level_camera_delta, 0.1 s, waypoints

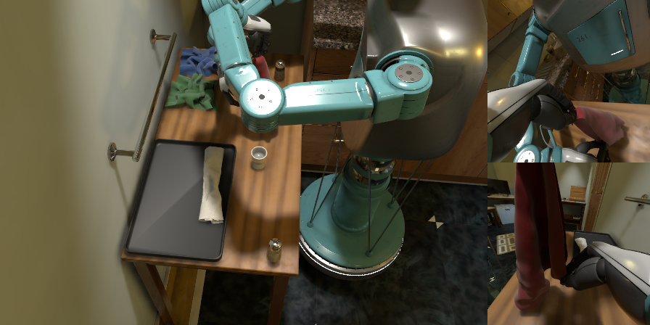R 3 980 956, 54 82 -20, -35 0 -94, 0, tips 15 43 124, 23 50 126, 3 45 124. L 36 780 944, 0 100 0, -77 1 -64, 0, tips 15 -44 123, 21 -56 125, 4 -54 124. Base. Camera 1107, 0 81 59, 100 0 0

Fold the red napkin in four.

R500500501501502500500t504526488i495482491m502494496 L500500499t501493498i499508497m500503499 B500500500
